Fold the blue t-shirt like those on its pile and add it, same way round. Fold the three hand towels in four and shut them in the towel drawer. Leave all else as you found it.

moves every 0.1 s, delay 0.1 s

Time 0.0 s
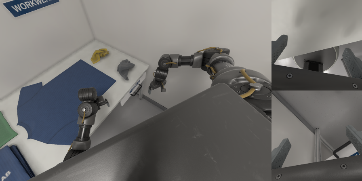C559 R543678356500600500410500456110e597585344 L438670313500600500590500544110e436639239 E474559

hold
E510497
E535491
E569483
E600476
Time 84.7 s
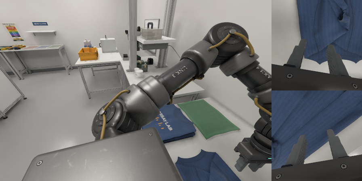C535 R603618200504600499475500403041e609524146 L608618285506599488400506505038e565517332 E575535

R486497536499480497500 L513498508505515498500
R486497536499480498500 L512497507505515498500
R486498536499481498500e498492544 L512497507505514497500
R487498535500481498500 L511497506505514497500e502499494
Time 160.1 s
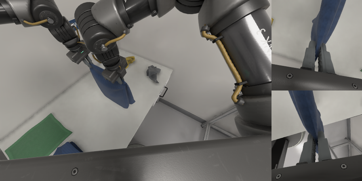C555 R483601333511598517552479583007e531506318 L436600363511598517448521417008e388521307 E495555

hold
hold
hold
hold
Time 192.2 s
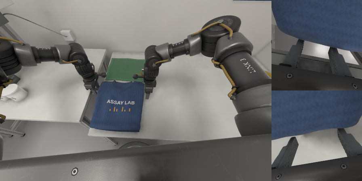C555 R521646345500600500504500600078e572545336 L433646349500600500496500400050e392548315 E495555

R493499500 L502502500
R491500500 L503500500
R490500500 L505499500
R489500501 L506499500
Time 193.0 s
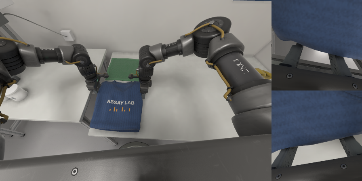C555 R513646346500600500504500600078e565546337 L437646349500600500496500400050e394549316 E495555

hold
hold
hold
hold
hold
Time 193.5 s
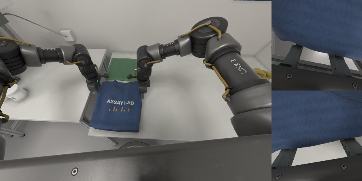C555 R513646346501600500504500600078e564546337 L437646349499600500497500400050e395549316 E495555

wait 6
R498500500
R503500500 L498499500
R509500499 L494499500
R513500499 L492499500
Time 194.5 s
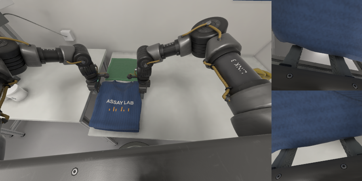C555 R513646346500600500505500600078e566546337 L437646349500600500496500400050e394549316 E495555

R513498500500500500496 L493499500500501500497
R509492501 L495492501500501500496e497492498
R507484502500500500490e508485499 L497484502500500500507e497486498
R505474502500500500496 L499473503e498481498
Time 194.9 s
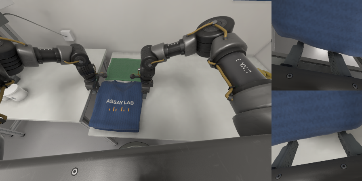C555 R517644346500600500505500600069e569543336 L434644349500600500495500400046e392546315 E495555

R504467503 L500467503e499479498
R503468504 L500469505e500479498
R502475506500500500492 L501475507
R501486511 L501487511500500500497
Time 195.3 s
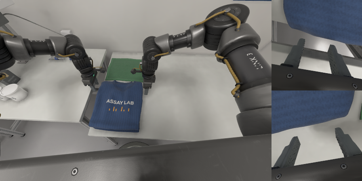C555 R519633347500600500505500600070e572535336 L434633351500600500496500400047e392539314 E495555

R500495516500500500490 L503495517500500500496
R500500523 L505500524
R499501528500500500495 L508501531
R499501533 L511501536
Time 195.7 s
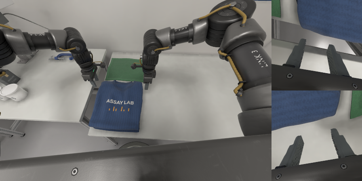C555 R519631354500600500505500600050e570535336 L435631358500600500496500400043e399539317 E495555

R498501535500500500495 L512501539500500500497
R498502536 L512502539
R498502534500500500495 L510502537
R498502529 L509502531
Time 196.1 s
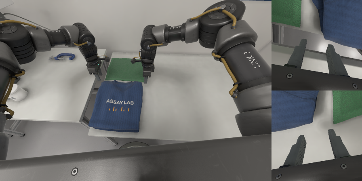C555 R518631365500600499505501600045e565536336 L439631370500600499496499400040e410541321 E495555

R498502523 L507502525
R498504517 L505504518
R499507513 L503508513501500500497
R499513511 L502513509
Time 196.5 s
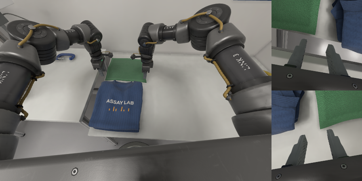C555 R517632374500600499505501600040e559538336 L442632380500600499496499400040e424544325 E495555

R499517510501500500497 L502517508
R499522508 L502521508
R499524507 L502525507
R499527505 L501527505
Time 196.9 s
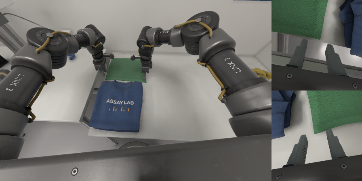C555 R517639379500600500505500600037e554545336 L443639384500600500496500400037e432553326 E495555

R499526503 L501526502
R499519501 L500518501
L500508501
hold
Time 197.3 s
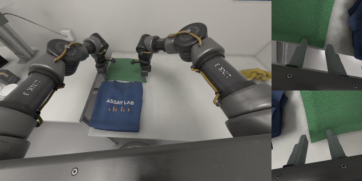C555 R517648380500600500505500600037e552551336 L443648385500600500496500400037e436559325 E495555

hold
hold
hold
hold
R500499500 L499500499
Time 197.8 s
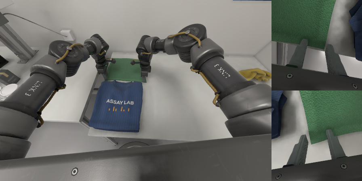C555 R517648380500600500505500600037e552551336 L443648385500600500496500400037e437559325 E495555

hold
hold
hold
R500502500501500500500 L500502500501500500500
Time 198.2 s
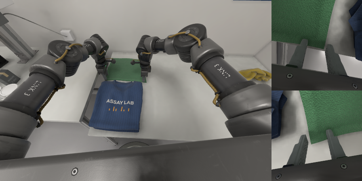C555 R517648380500600500505500600037e552551336 L443648385500600500496500400037e436559325 E495555

R500505500502500500500 L500505500502500500500
R500507499503500500500 L501507499503500500500
R500507499503500500500 L501507499503500500500
R501507500503500500500 L501507499504500500500
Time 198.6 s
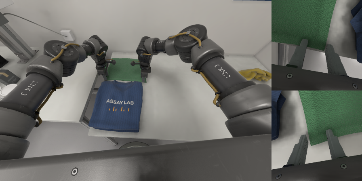C555 R517650380500600503505497600037e553552336 L443650385500600503496503400037e433559325 E495555

R501507500503500500500 L501507499504500500500
R501507500504500500500 L501507499504500500500
R500506499504500500500 L501506499
R500504499 L500504499502500500497
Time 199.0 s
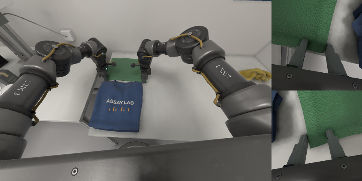C555 R517652380500600507505493600037e555553336 L443652385500600508496508400036e427559325 E495555

R500504500501500500497 L500504499501500500490
L500504500500500500490
R500504500499500500490 L500504501500500500509
hold
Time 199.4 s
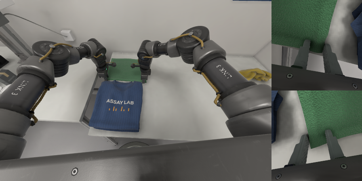C555 R517652380501600509505491599028e555553337 L443653385500600509496509400026e425559325 E495555

R501503501500500500510
hold
L500504499
hold
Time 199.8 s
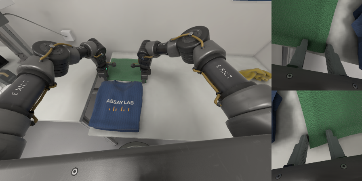C555 R517652380501600509505491599036e555553337 L443652385500600509496509400035e425559325 E495555

hold
hold
R500504501500500500495 L500504501500501500496
R500504502500500500490 L500504502500501500491
R501503503 L500504502500500500490
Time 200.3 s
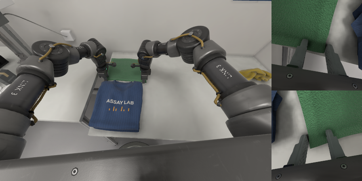C555 R517652380501600509505491599027e555553337 L443652385500600509496509401033e425559325 E495555

R501503503501500500497 L500503503500500499497
R501503504 L500503503
R500503503501500500496 L500503503501500500496
R500503504 L500503503
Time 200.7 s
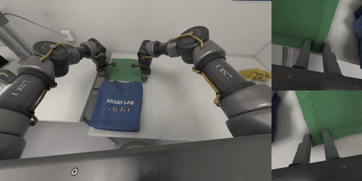C555 R517652381501600510505490599024e555553337 L443652386501600509496509401024e426559325 E495555

R500503503500500500495 L500503503501500500495
R500503503501500500500 L500503503
R501503503501500500496 L500503503500500500496
R501503503 L500503503500500500500
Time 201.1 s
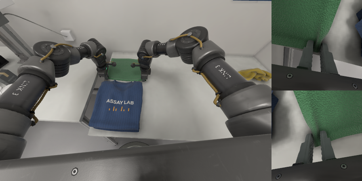C555 R517652382501599510505490599015e555553337 L443653387500599511496511401015e426559325 E495555

R501502503500500500497 L500502502500500500497
R501502503 L500502502501500500500
R500502502501500500497 L500502502501500500497
R500502502
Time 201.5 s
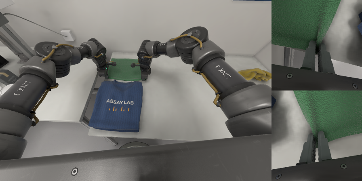C555 R517653383501599511505489599007e555553337 L443653387500599511496511401008e426560325 E495555

R500502502 L500502502
hold
R501502502 L500502502
R501502502 L499502501500500500490
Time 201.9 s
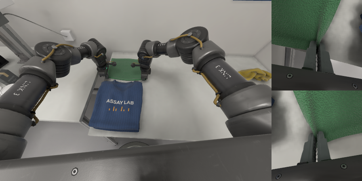C555 R517653383500599512505488599005e555553337 L444653388501599512496512401005e427560325 E495555

hold
hold
hold
R500497500 L499497500
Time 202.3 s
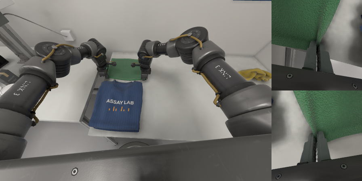C555 R517652383500599512505488599005e555553337 L444653388501599512496512401004e426560325 E495555

R500491500 L499491501
R500484501502500500500 L500484501501500500500
R501480502504500500500 L501480501503500500500
R501476502505500499500 L500476501505500500500
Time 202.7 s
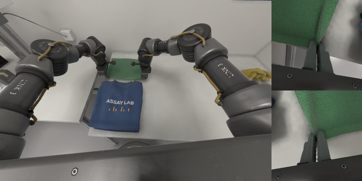C555 R517649383500599513504487599005e556551336 L444649388501599513496513401004e425558324 E495555

R501474502505500499500 L500474501505500500500
R500472503504500500500 L500471503505500500500e484476498
R501470504505500500500 L500470503505500500500e486475497
R501466504505500500500 L501466503505500500500
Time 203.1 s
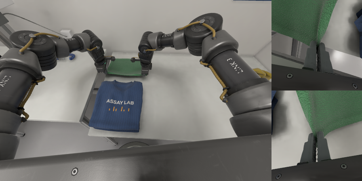C555 R518638385501598520504480598005e560542336 L444638389500598521496521402004e417548324 E495555

R501464504505500499500 L501464503505500499500
R501460505505500499500 L501460503505500499500
R501458505505500500500 L501459504505501500500
R502455506505501500500 L501455504505500500500
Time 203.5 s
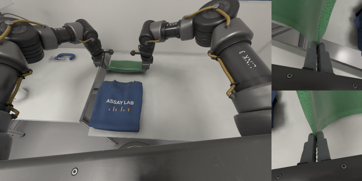C555 R518623386501596527504473596005e563532335 L444623390501596527496527404004e413539322 E495555

R502452506505500500500 L502452505505500500500
R502449506505500499500 L502448504505500500500
R501450506505500499500 L501450504504500500500
R501466504 L500466503503500500500
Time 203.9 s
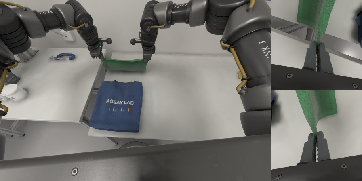C555 R519605389502594533504467594005e564520332 L445605392501595533496533406004e411528319 E495555

L500484502
R500498501500500500500
hold
L500501500
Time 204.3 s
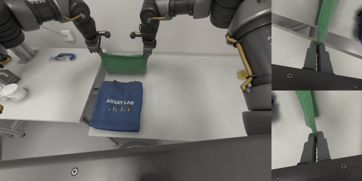C555 R519601389502594534504466594005e564518331 L445601393501594534496534406004e411526319 E495555

hold
hold
R501500499 L500500499
R501500499 L500500499
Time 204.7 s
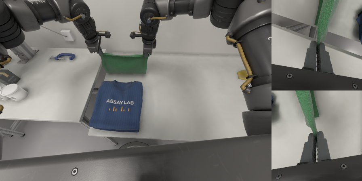C555 R519601389502594534504466594005e564518331 L445601393501594534496534406004e411526319 E495555

hold
hold
hold
R500497500e500494499 L500497500e500494499
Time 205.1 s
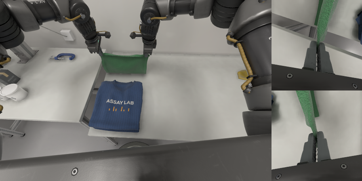C555 R519601389502594534504466594005e565518331 L445601392501594534496534406004e410526319 E495555

R500491500e500488499 L500492500e500488499
R500484500e500482499 L501484500e500482499
R500477499e500478499 L500477499e499478499
R500472499e500474499 L500471499e500474499
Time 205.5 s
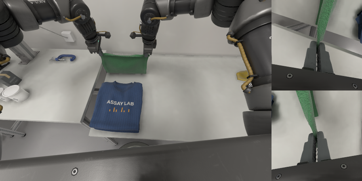C555 R519600389502594534504466594005e564517331 L445601392501594534496534406004e411525319 E495555

R500469500e501472499 L500469500e500472499
R500472500e501473500 L500472500e500473500
R500474500e501474500 L500474500e500474500
R500476500e500474500 L500475500e499475500
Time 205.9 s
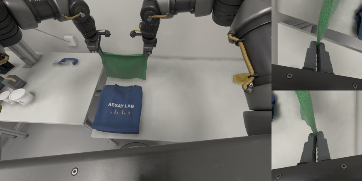C555 R519599389502594534504466594005e564518331 L445599392501594534496534406004e411526318 E495555

R500473500e501473499 L500473500e499473500
R500473499e501473500 L500474500e499474500
R500473499e501473500 L500473500e499473500
R500475499e501474500 L500474500e499474500
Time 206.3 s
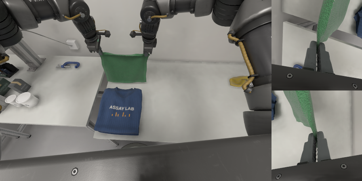C555 R519599389502594534504466594005e564516331 L445600392501594534496534406004e411525319 E495555

R500474500e501474500 L500473500e499473499
R500473500e501473500 L500473500e499473499
R501474500e501474500 L500474500e499474500
R501477500e500476500 L500477499e499476500
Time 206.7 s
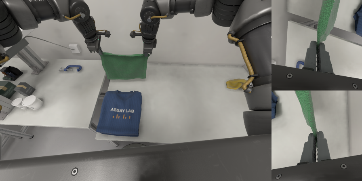C555 R519599389502594534504466594005e564516331 L445600392501594534496534406004e411524318 E495555

R500483500e500481501 L500483499e499481500
R500491500e500489501 L500491500e499489500
hold
hold
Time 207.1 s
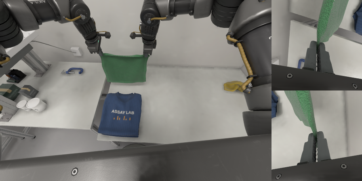C555 R519601389502594534504466594005e564517331 L445601392501594534496534406004e411525319 E495555

hold
hold
hold
hold
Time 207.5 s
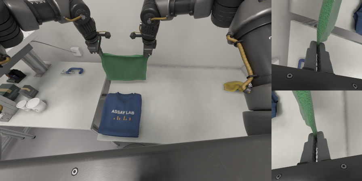C555 R519601389502594534504466594005e564517331 L445601392501594534496534406004e411525319 E495555

hold
L500500500
hold
hold
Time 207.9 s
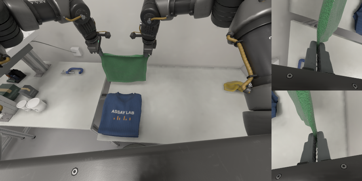C555 R519601389502594534504466594005e564517331 L445601392501594534496534406004e411525319 E495555

hold
hold
hold
hold
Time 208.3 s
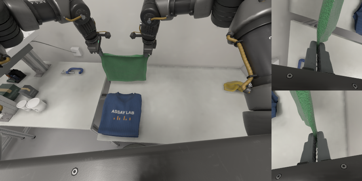C555 R519601389502594534504466594005e564517331 L445601392501594534496534406004e411525319 E495555

hold
hold
hold
hold
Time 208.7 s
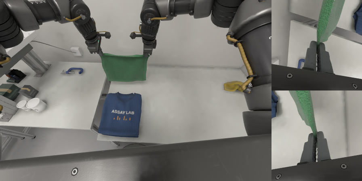C555 R519601389502594534504466594005e564517331 L445601392501594534496534406004e411525319 E495555

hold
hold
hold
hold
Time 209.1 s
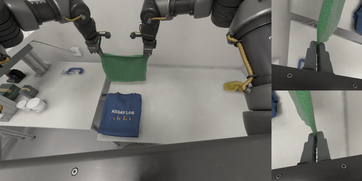C555 R519601389502594534504466594005e564517331 L445601392501594534496534406004e411525319 E495555

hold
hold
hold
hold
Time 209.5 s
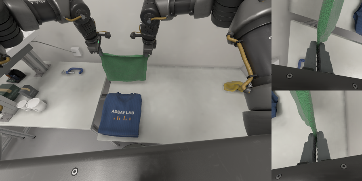C555 R519601389502594534504466594005e564517331 L445601392501594534496534406004e411525319 E495555

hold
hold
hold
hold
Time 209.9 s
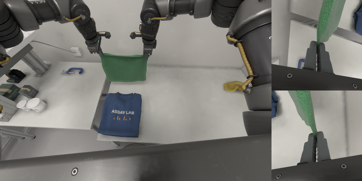C555 R519601389502594534504466594005e564517331 L445601392501594534496534406004e411525319 E495555

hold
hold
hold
R500500499 L500499498501500500500
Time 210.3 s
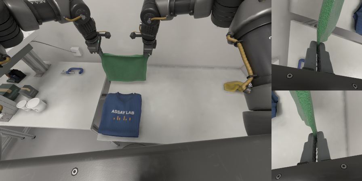C555 R519601389502594534504466594005e564517331 L445601392501594534496534406004e411525319 E495555

R502500493501499500500 L502499491501499500500
R504500486502498500500 L504499482502498500500
R506499481 L506499476
R506499479501498500500 L507499474501498500500
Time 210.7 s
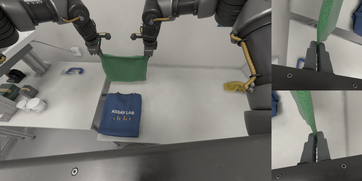C555 R520601385501593535503465593005e568516330 L446601387501593535498535407004e407524317 E495555

R506499479501498500500 L506499474501498500500
R506500480501497500500 L506500474501498500500
R506500481501498500500 L505500475501498500500
R506500481501498500500 L505501475501498500500
